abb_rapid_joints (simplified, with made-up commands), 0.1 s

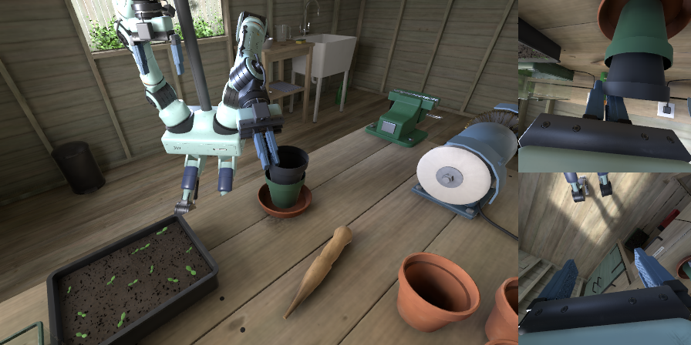R joints -53 31 1 44 -23 113 44, 292 58 253, 0 0 -100, 0 100 0, 94. L joints -2 14 -9 83 -60 22 50, 548 380 131, 77 31 -56, -36 93 2, 10. Torso joints 203. Camera 979 424 411, -81 -13 -58, -13 99 -4
T_ROB_R: MoveAbsJ [-52.8,31.2,0.6,44.0,-22.6,113.0,44.0], v10, fine, tool0;
T_ROB_R: g_MoveTo 94.0;
T_ROB_L: MoveAbsJ [-2.4,14.0,-9.2,82.8,-60.4,21.6,49.8], v10, fine, tool0;
T_ROB_L: g_MoveTo 10.1;
Set_torso [202.7];

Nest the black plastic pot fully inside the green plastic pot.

T_ROB_R: MoveAbsJ [-52.8,31.2,0.6,44.1,-22.6,113.0,44.1], v10, fine, tool0;
T_ROB_L: MoveAbsJ [-3.5,14.7,-11.4,84.6,-64.3,19.5,54.5], v100, fine, tool0;
T_ROB_L: g_MoveTo 8.3;
